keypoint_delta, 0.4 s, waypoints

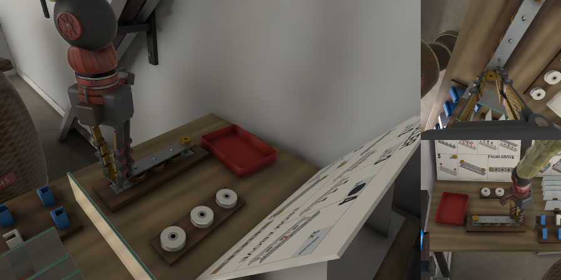R -176 352 405, -1 100 0, 97 1 -24, 24. Camera 418, 3 56 83, 100 -5 0

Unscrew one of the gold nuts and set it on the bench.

R500500500516500471486499530
